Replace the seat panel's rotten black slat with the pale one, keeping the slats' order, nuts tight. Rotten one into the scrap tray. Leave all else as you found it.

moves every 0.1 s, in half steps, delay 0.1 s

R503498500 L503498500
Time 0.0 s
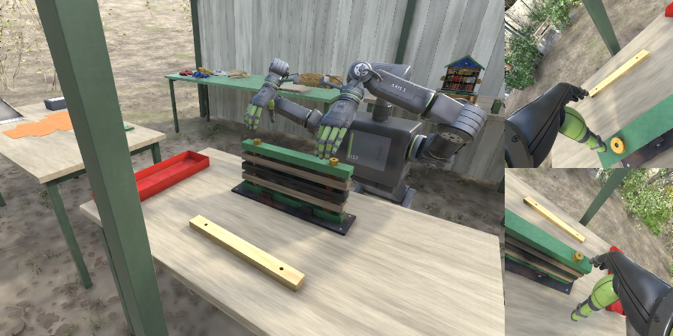C527 R511587524500600501433500426096t515488623i521606624m504606625r487607622l472604602e520581603 L556580447500600500567500574096t515512623i521394624m504394625r487393622l472396602e639557435

R503494500 L503496500
R503486500e500490500 L503488500e499488501
R503476500e500478500 L503476500e500476500
R503466500e500468503 L503466500e500466500
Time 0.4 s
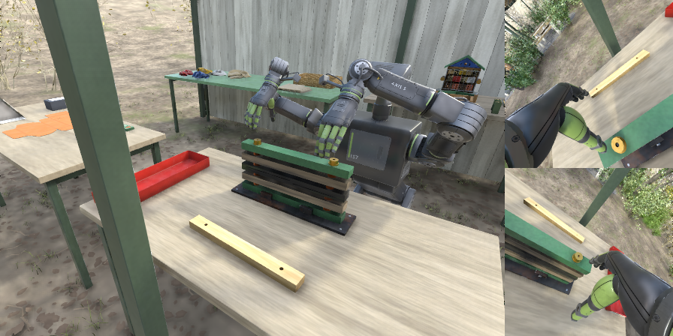C527 R511585524500600501433501426096t515488623i521606624m504606625r487607622l472604602e520580603 L556578447500600500567500574096t515512623i521394624m504394625r487393622l472396602e639557435

R503458500e500462500 L503458500e499462501
R503450500e500458497 L503450500e497458503
R501448499e500456497 L503448500e497456503
R501454499e500456500 L503454500e499456501
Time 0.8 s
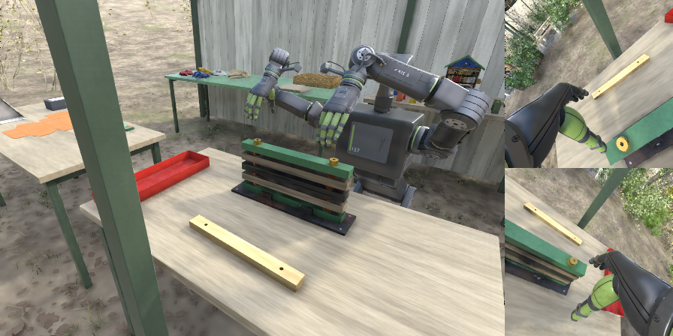C527 R511575524500600501433500426096t515488623i521606624m504606625r487607622l472604602e519572603 L556569447500600500567500574096t515512623i521394624m504394625r487393622l472396602e639548436

R503456500e501458501 L503456500e499458501
R504458501e501462501 L501460499e500460500
R503458500e500462500 L503458500e500460500
R503456500e500460500 L503456500e500460500
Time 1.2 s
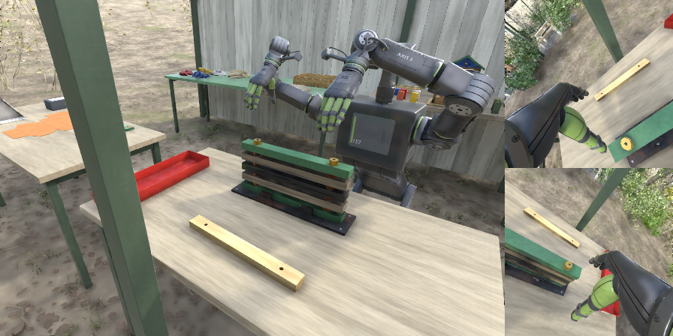C527 R510566524500600501433501426096t515488623i521606624m504606625r487607622l472604602e520562603 L556559447500600500567500574096t515512623i521394624m504394625r487393622l472396602e639539436

R503458500e500460500 L503458500e500460500
R503458500e500462500 L503460500e500460500
R503460500e499462501 L503460500e500460500
R504458501e500460503 L503458500e500460500
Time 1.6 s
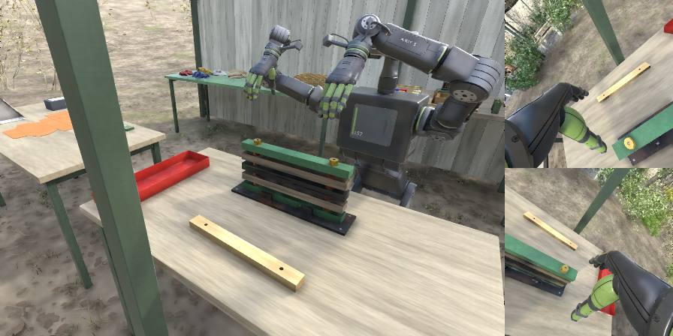C527 R510557524500600501433501426096t515488623i521606624m504606625r487607622l472604602e519554603 L556550447500600500567500574096t515512623i521394624m504394625r487393622l472396602e639530436

R504458501e501460501 L504458501e500460500
R503456500e500460500 L504456501e500460500
R503458500e500462500 L506458500e500460500
R503458500e500460500 L504458498e500460500
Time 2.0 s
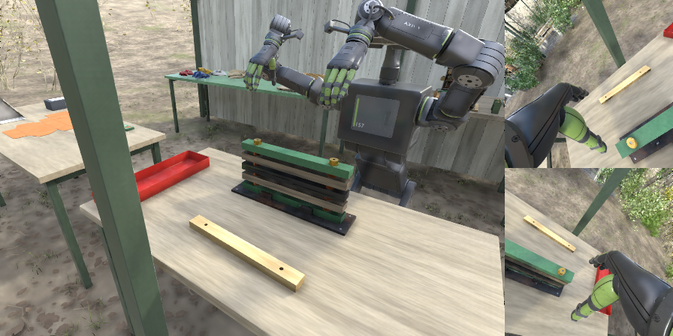C527 R510548524500600501433501426096t515488623i521606624m504606625r487607622l472604602e520545603 L556541447500600500567500574096t515512623i521394624m504394625r487393622l472396602e639521436

R506460500e500462500 L503460500e499460499
R506454500e500458500 L503456500e497458500
R503456500e501458501 L504456501e499458501
R503462500e500464503 L504462501e500462500
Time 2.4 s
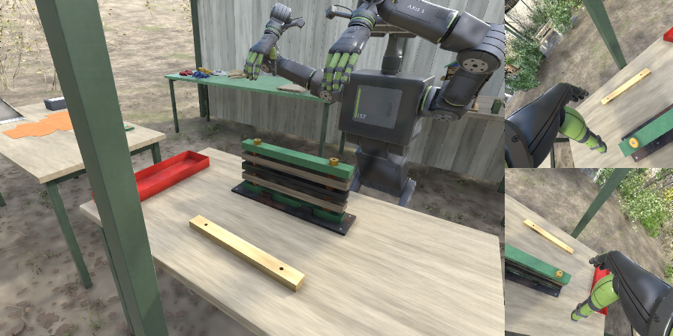C527 R510539524500600501433501426096t515488623i521606624m504606625r487607622l472604602e519536603 L556532447500600500567500574096t515512623i521394624m504394625r487393622l472396602e639512436

R504472501e499472504 L504474501e501468496
R504484501e499484504 L503486500e500480497
hold
hold
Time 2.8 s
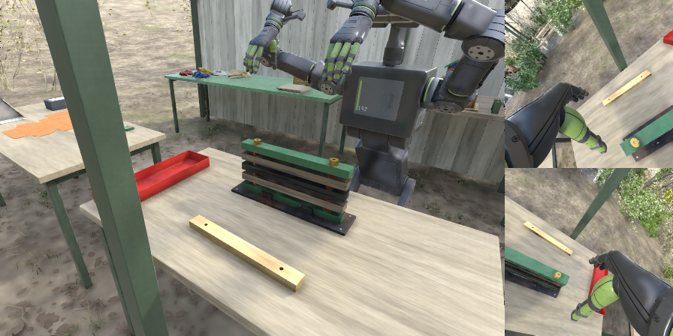C527 R510535524500600501433501426096t515488623i521606624m504606625r487607622l472604602e520529603 L556528447500600500567500574096t515512623i521394624m504394625r487393622l472396602e639505435

hold
hold
hold
B499498501
B496491503
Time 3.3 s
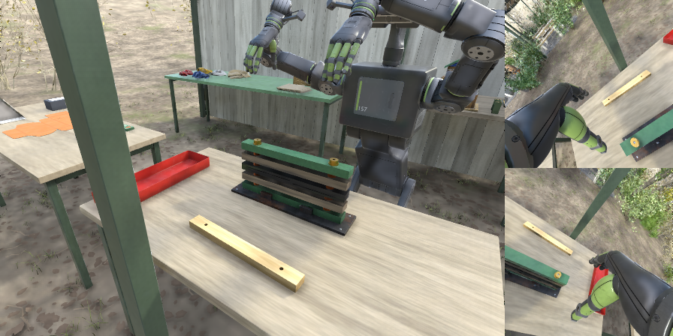C527 R510535524500600501433501426096t515488623i521606624m504606625r487607622l472604602e520529603 L556528447500600500567500574096t515512623i521394624m504394625r487393622l472396602e639505435

B491480506
B486468509
L497494516 B482459512
B479453514
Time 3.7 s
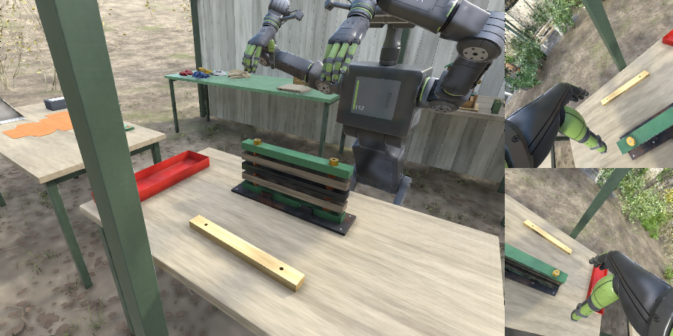C527 R508534528500600501434501425096t515488623i521606624m504606625r487607622l472604602e515529609 L555528452500600501566500575096t515512623i521394624m504394625r487393622l472396602e637505443

B478449515
R501498499 B478448515
B478450515
B480455514
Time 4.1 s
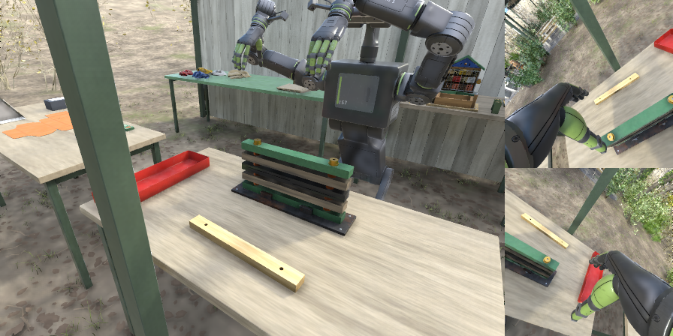C527 R497534547500600501438500422096t515488623i521606624m504606625r487607622l472604602e502529626 L547527473500600500562500578096t515512623i521394624m504394625r487393622l472396602e631505465

B483461512
B487469509
B491480506
B496491503
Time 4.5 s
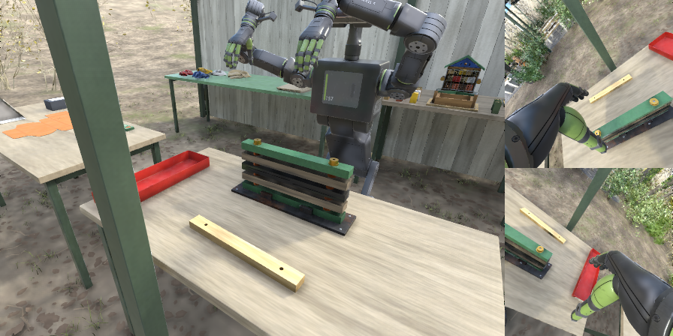C527 R489535559500600500441500420096t515488623i521606624m504606625r487607622l472604602e490529637 L541528487500600500559500581096t515512623i521394624m504394625r487393622l472396602e626505482

hold
hold
hold
hold
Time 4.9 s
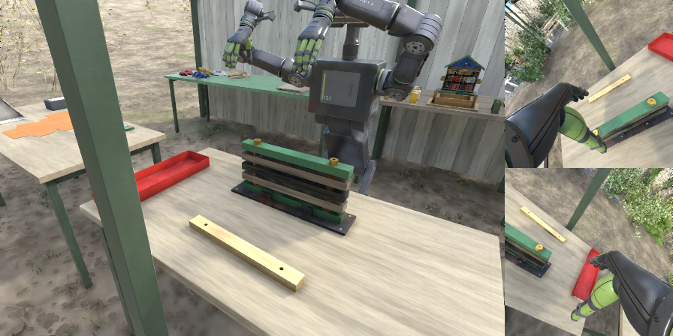C527 R489534559500600501441501419096t515488623i521606624m504606625r487607622l472604602e489528639 L542528487500600500559500581096t515512623i521394624m504394625r487393622l472396602e626505484

hold
hold
hold
hold
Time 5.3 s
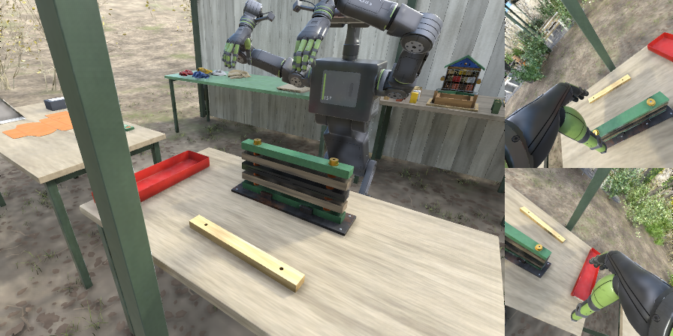C527 R488535560500600501441501419096t515488623i521606624m504606625r487607622l472604602e489529640 L541528488500600500559500581096t515512623i521394624m504394625r487393622l472396602e625505485

L506498497
R503498500
Li501500500m501500500r500516501l500505502
Li502500500r500543492l502529507
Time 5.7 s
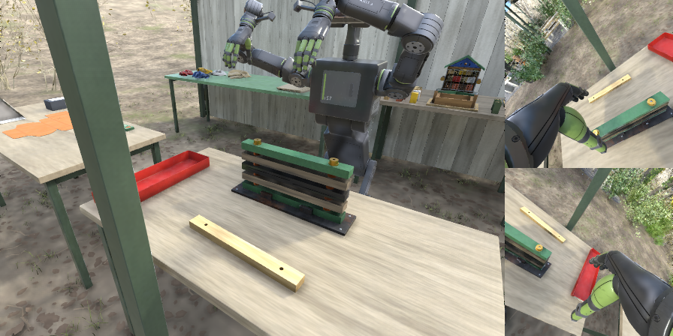C527 R488535560500600501441501419096t515488623i521606624m504606625r487607622l472604602e489529639 L541528488500600500559500581096t515512623i521394624m504394625r487393622l472396602e625505485

Li502500500m502500500r502562465l506558491
Lr503548448l507559463
Ll505533455
Ll501507466
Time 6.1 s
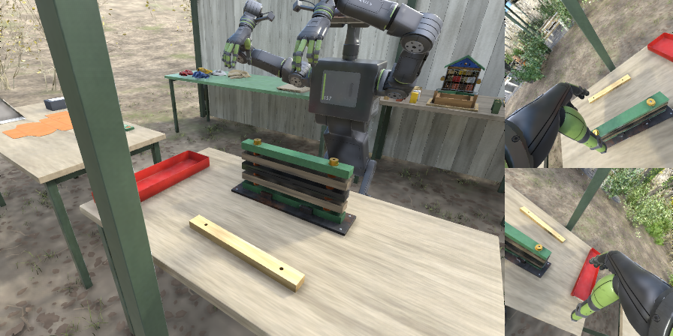C527 R488535560500600501441501419096t515488623i521606624m504606625r487607622l472604602e489529639 L541528488500600500559500581096t515512623i523394624m506394625r489456590l478454594e625505485

Ll500500489
Lr500500495l500500495
hold
Ri501500500m501500500r500484501l500495502
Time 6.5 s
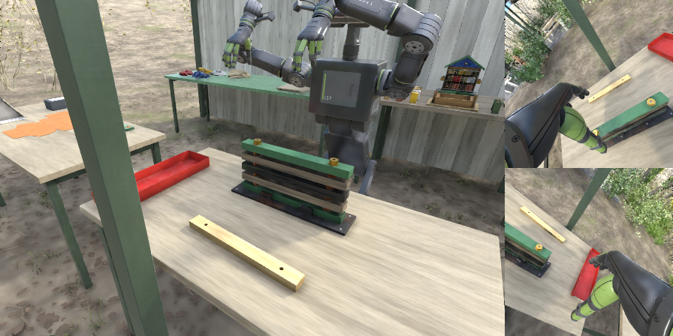C527 R488535560500600501441501419096t515488623i521606624m504606625r487607622l472604602e489529639 L541528488500600500559500581096t515512623i523394624m506394625r490460569l479462562e625505485

Ri502500500r500456492l502471507
Rm502500500r502438465l506442491
Ri502500500r503452448l507441463
Rr502478457l505467455
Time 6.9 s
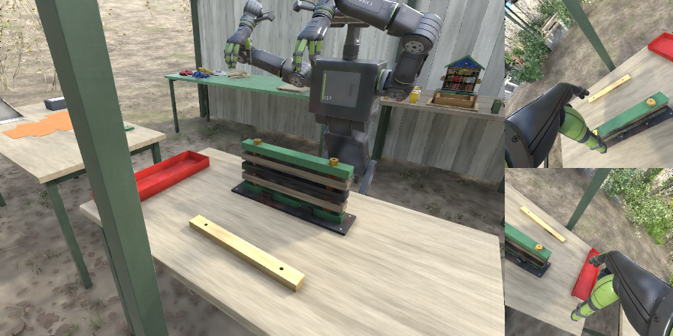C527 R488535560500600501441501419096t515488623i523605624m505606625r488561612l474573608e489529639 L541528488500600500559500581096t515512623i523394624m506394625r490460566l478461560e625505485

Rl501493466
Rr500500495l500500489
Rr500500498l500500496
R506498500r500500498l500500498
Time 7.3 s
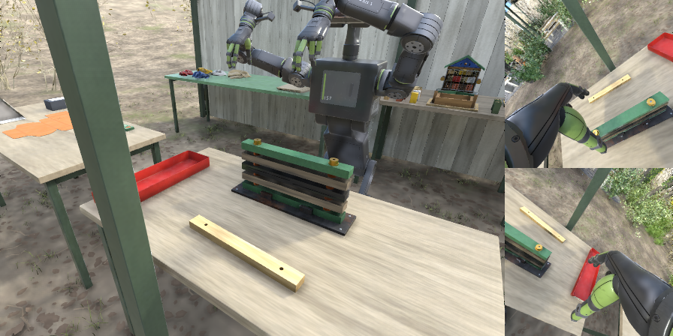C527 R488535560500600501441501419096t515488623i524605624m506606625r490539569l478539562e489529639 L541528488500600500559500581096t515512623i523394624m506394625r490460566l478461560e625505485

R509500495497500497500l501500498
R513502488495498491500r500500498l501500499
R519504480494498487500
R527506473491498481500r500501499
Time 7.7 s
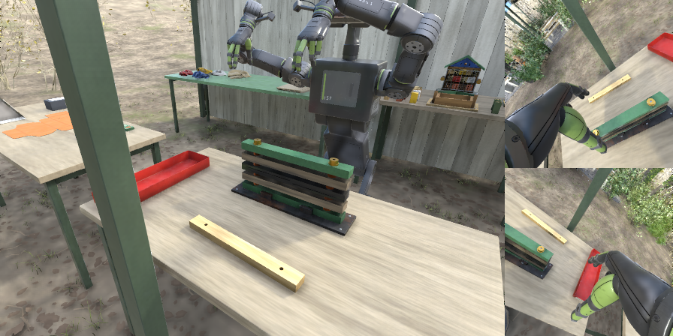C527 R489535558503600499441501419096t515488623i524605624m506606625r490539567l479539560e489530639 L541528488500600500559500581096t515512623i523394624m506394625r490460566l478461560e625505485

R534508466488498475500
R541510462489498470500
R547508457486498464500
R553506454484500455500
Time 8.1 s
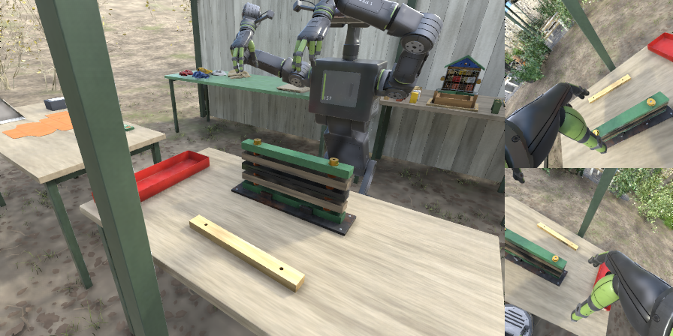C527 R496537551521598492443505418096t515488623i524605624m506606625r490540566l479539560e488530637 L541528488500600500559500581096t515512623i523394624m506394625r490460566l478461560e625505485

R559502452484502450500
R562496449483504443500
R562488449485506436500
R559480449486510426500
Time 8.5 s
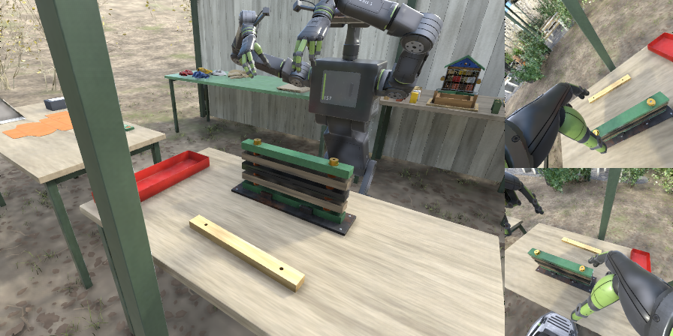C527 R509538540554582480446515417096t515488623i524605624m506606625r490540566l479539560e486532635 L541528488500600500559500581096t515512623i523394624m506394625r490460566l478461560e625505485

R552472447488514419500
R543464447493516412500
R527458446497520405500
R507456445500524400500e489530483
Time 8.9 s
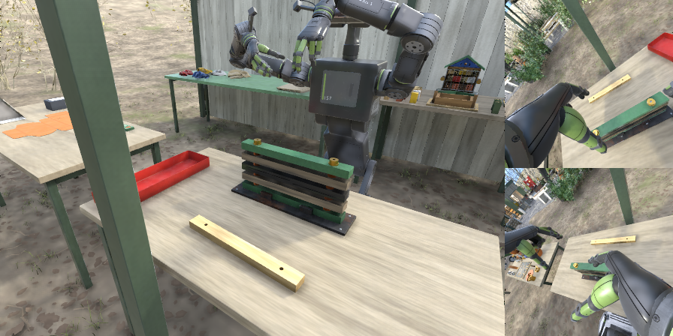C527 R522531527588535468455539420096t515488623i524605624m506606625r490540566l479539560e484536632 L541528488500600500559500581096t515512623i523394624m506394625r490460566l478461560e625505485

R484458444505528393500e489534483
R460468442511530387500e491532484
R439480442517532382500e492530485
R439492448522528382500e494526484
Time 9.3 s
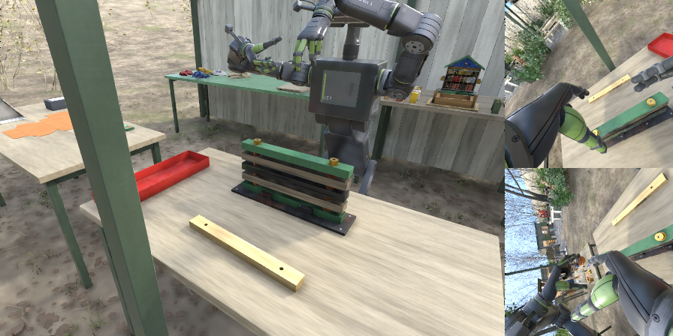C527 R518519514579466449484568429096t515488623i524605624m506606625r490540566l479539560e482542628 L541528488500600500559500581096t515512623i523394624m506394625r490460566l478461560e625505485

R464498460527514394500e494520481
R490498471528504404500e495510480
R504498475528498409500e495508480
R508502476528494409500
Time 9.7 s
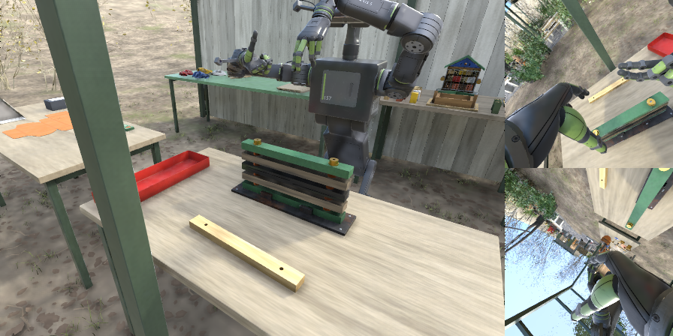C527 R507517503526433431536573443096t515488623i524605624m506606625r490540566l479539560e481546624 L541528488500600500559500581096t515512623i523394624m506394625r490460566l478461560e625505485

R505502476527494408500
R498498474526498403500
R493494471524500399500
R489494473523504398500e497498467
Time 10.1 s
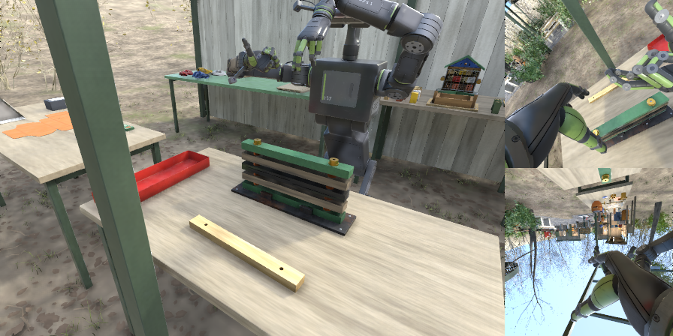C527 R505518497483446418581540457096t515488623i524605624m506606625r490540566l479539560e480546619 L541528488500600500559500581096t515512623i523394624m506394625r490460566l478461560e625505485

R490498474522506396500e497498470
R487496477518510395500e499494466
R477496478515516397500e500488465
R468492483514524411500
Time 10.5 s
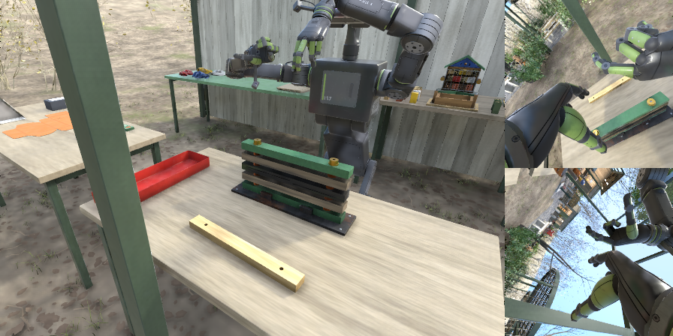C527 R500519491451488414586477454096t515488623i524605624m506606625r490540566l479539560e479546613 L541528488500600500559500581096t515512623i523394624m506394625r490460566l478461560e625505485

R465492491515530427500
R466490498514534441500
R469492507513536452500e507466472
R475496514515536457500e508462476
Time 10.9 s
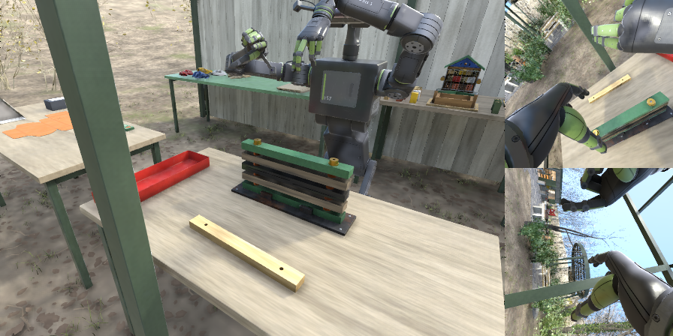C527 R491519489439529427549442435096t515488623i524605624m506606625r490540566l479539560e480540606 L541528488500600500559500581096t515512623i523394624m506394625r490460566l478461560e625505485

R482508519516534458500e508468479
R485530522519532453500e508474482
R490564522524530443500e505486485
R496588522527528438500e502498487
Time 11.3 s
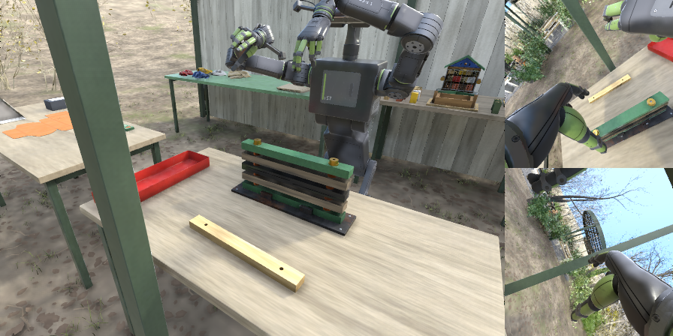C527 R486523493438560449509440420096t515488623i524605624m506606625r490540566l479539560e482533602 L541528488500600500559500581096t515512623i523394624m506394625r490460566l478461560e625505485

R503598524528526439500e501504489
R509590527527526446500e499506493
R514578530525524453500
R517566531523522460500
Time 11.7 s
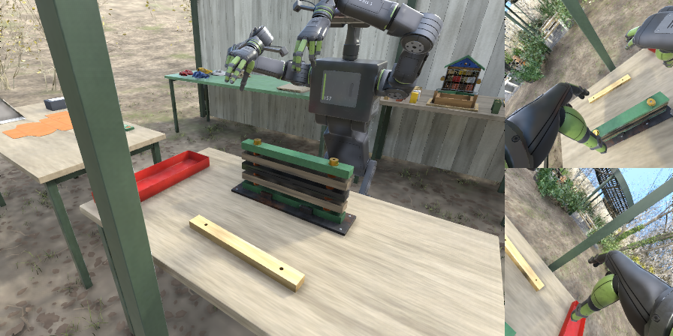C527 R486545499465590474468462413096t515488623i524605624m506606625r490540566l479539560e482534600 L541528488500600500559500581096t515512623i523394624m506394625r490460566l478461560e625505485

R518554529520520466500
R516544526517518471500
R515534522515514478500
R513526518514512482500e500500497
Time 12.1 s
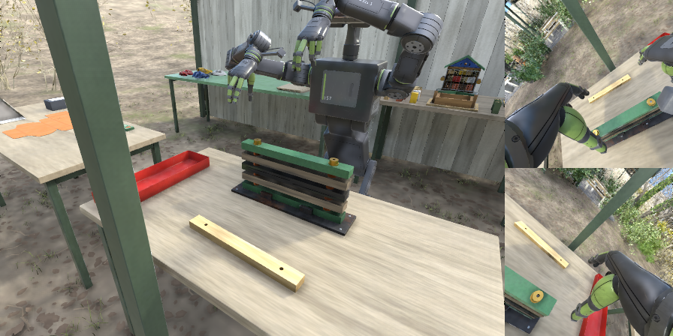C527 R490559506489599492448487416096t515488623i524605624m506606625r490540566l479539560e481536599 L541528488500600500559500581096t515512623i523394624m506394625r490460566l478461560e625505485

R513516515509508486500e501494499
R509508510506506492500
R505502506
R504500502501500499500
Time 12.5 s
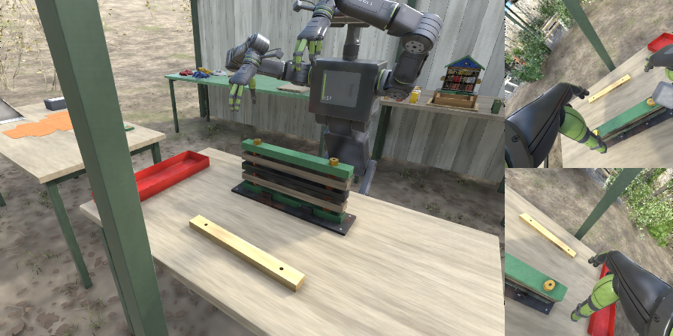C527 R492563510500600499441499419096t515488623i524605624m506606625r490540566l479539560e481536599 L541528488500600500559500581096t515512623i523394624m506394625r490460566l478461560e625505485

hold
hold
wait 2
R504496502
R506494500
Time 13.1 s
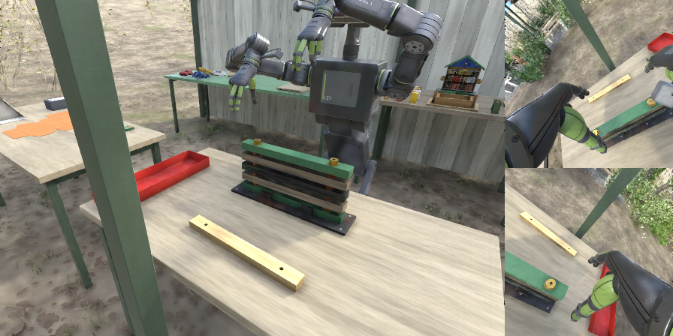C527 R493564510500600500441500419096t515488623i524605624m506606625r490540566l479539560e481536599 L541528488500600500559500581096t515512623i523394624m506394625r490460566l478461560e625505485

hold
hold
hold
R504502502t500509501i500488501m500491500 L509508495t500491501i501513501m500509500
R506506500t500512501i500485501m500488500 L515522487t500488501i501515501m500512500
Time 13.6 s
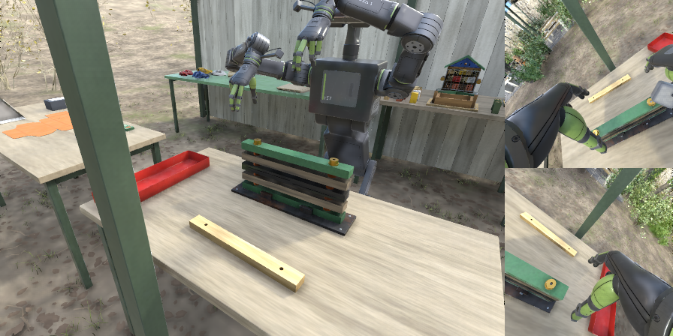C527 R493563510500600500441500419096t515488623i524605624m506606625r490540566l479539560e481536599 L541528488500600500559500581096t515512623i523394624m506394625r490460566l478461560e625505485

R507512499t500513501i500487500m500488500 L527542473t500487501i500513500m500512500
R509518498t500505500i500496500m500495500 L537560461t500495500i500504500m500505500
R509522495t500505500i500498500m500495500 L543570455t500495500i500502500m500505500
R509524495t500505500i500497500m500498500 L546574453t500495500i500503500m500502500
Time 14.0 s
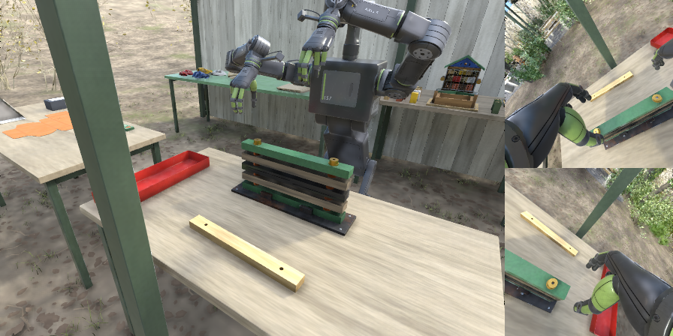C527 R494566510500600500441500419076t515501624i524590625m506594625r490540566l479539560e481537598 L545537482500600500559500581076t515499624i524410625m506407625r490460566l478461560e631510479

R509524498t501519500i499490500m500491499r500500497l500501498 L545574454t501482500i499510500m500508499r500499498l501499498e554544470
R507524499t500507500i500497500m500496500r500500499l500500499 L545578454t500493500i500503500m500504500r500499500l501500500e555544474
R509524498t500497500i500503500m500499500 L545576454t500503500i500497500m500501500
R509524498500502500500r500500501l500500501 L543574452r500500501l500500501
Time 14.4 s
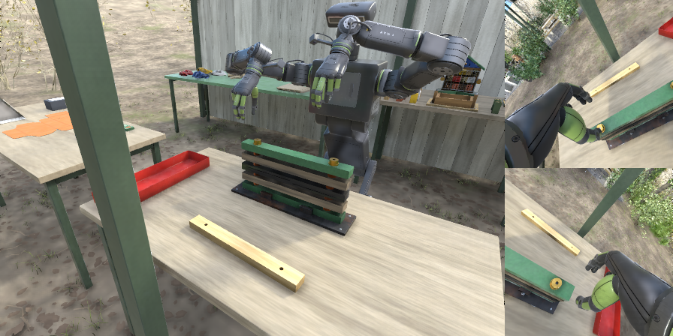C527 R495572508500600500441500419056t516514625i523583625m506587625r490540565l479539559e481539598 L555554472500600500559500581057t516487625i523417625m506413625r490460565l479461559e643520472

R509524498 L543574452
R509524498 L542574454
R509524498 L542572457
R507522499 L537564461e544532498
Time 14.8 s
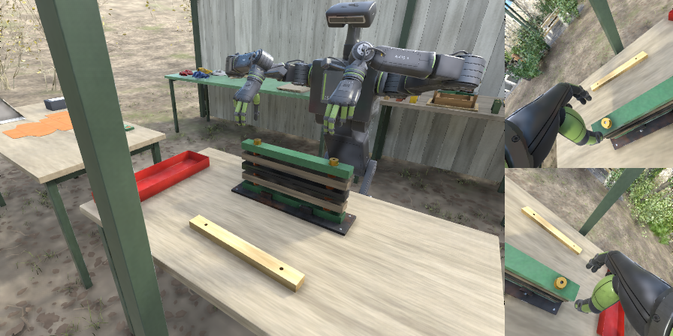C527 R496578508500600500441500419069t515505625i524589625m506589625r490540566l479539559e481542597 L564571461500600500559500581069t515495625i524411625m506411625r490460566l479461559e655531468

R504516499 L528548472e530522500
R503508500 L518526484
L507510493
L501502499
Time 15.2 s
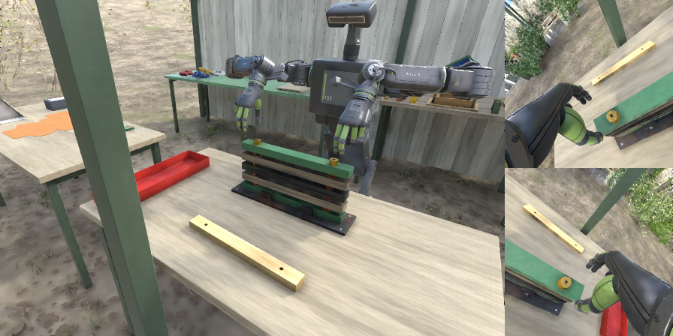C527 R497582507500600500441500419069t515505625i524589625m506589625r490540566l479539559e480543596 L570582454500600500559500581069t515495625i524411625m506411625r490460566l479461559e662537468

R500498503
hold
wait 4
L503496503
R500498503 L501494504
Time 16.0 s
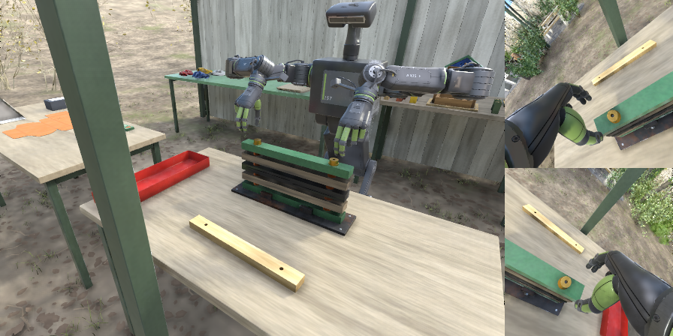C527 R497582507500600500441500419069t515505625i524589625m506589625r490540566l479539559e480544596 L570582454500600500559500581069t515495625i524411625m506411625r490460566l479461559e662537468

L501496504
R500498503
hold
hold
R501498501499504501500t500506500i500494500m500494500 L501498501500508500500t500494500i500506500m500506500
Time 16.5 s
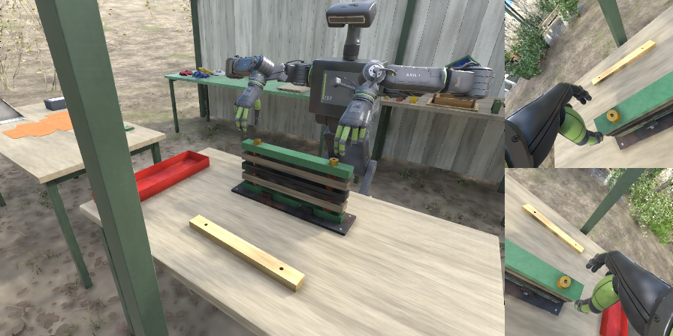C527 R497582507500600500441500419069t515505625i524589625m506589625r490540566l479539559e480544597 L570582454500600500559500581069t515495625i524411625m506411625r490460566l479461559e662537468

R503498500500510503500t500512500i500488500m500488500 L500498503500516500500t500488500i500512500m500512500
R506500500501520501500i500488500m500488500 L500500503500530500500i500512500m500512500
R507500499500530500500t500499500i500498500m500498500 L498500504500546500500t500500499i500502500m500502500
R507502496500542500500t501514498i499493499m500494498r500500499l500500499e510488461 L498502507500562500500t501486498i500507499m500506499r500500499l500500499
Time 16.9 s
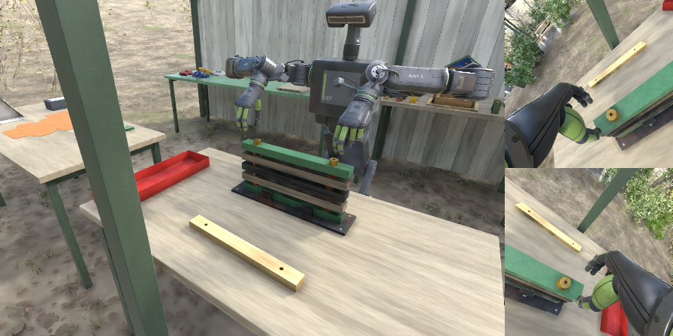C527 R497582507500600500434500425049t515514625i524579625m506579625r490540566l479539559e481543594 L570582454500600500569500572050t515486625i524421625m506421625r490460566l479461559e664539468

R507504496500550500500t500503500i500497500m500497500r500500501l501500500e513488452 L497504508500576500500t500497500i500503500m500503500r499500500l500501500
R509504498501554501500t500504500i500496500r500500501e518492443 L495504507500584503500t500497500
R509506498501556501500t501514497i500492499m500493499r500500499l501500500e521494440 L495504507500588503500t500487498i499508499m500507499r500500499l500500499
R510506496501558501500t500499500i501500500m500499500r500500499e525482442 L495504507499590501500t503468490i498517496m500516495r500500497l501499498
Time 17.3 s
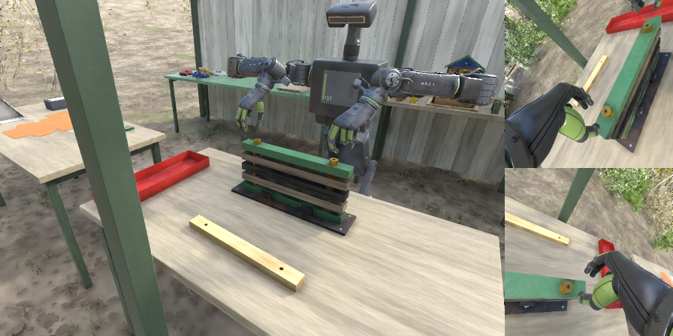C527 R499583506500600500412500452040t515520624i523575625m506575625r490540566l479539559e484541585 L569583455500600500596500527040t515480624i524425625m506425625r490460566l479461559e668543469

R510504496500556500500i500501500m500501500r500501500e531466445 L494504508500590500500t500502500i500499500m500499500r500500501l500499500
R509502498500556500500t499492501r500500501l500500501e535452452 L492504510500588500500l500500501
R509502498501556501500e540446452 L494504511499588501500r500500502
R509504498500556503500i500501500e545448451 L494504511499590501500
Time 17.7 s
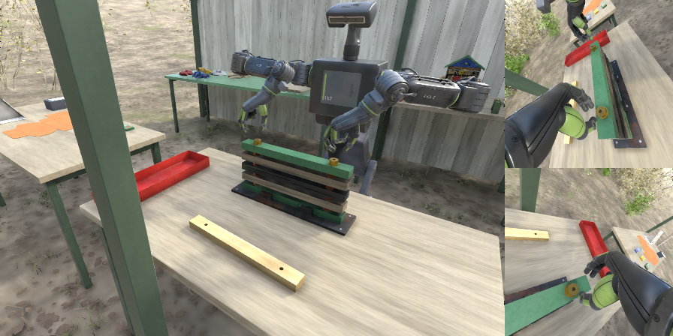C527 R500585505500600500400500494039t515520624i524573625m506574625r490540566l479539559e490534573 L567585456500600500592500461028t516472623i523430625m506429624r490460566l478461559e659547466

R509504498499556501500e548456451 L492502510500590500500
R509504498500556500500e547464457 L492504510500586500500
R507502499500552500500e544474460 L492504510499582499500
R507502499500544500500e537482466 L497502508497570500500
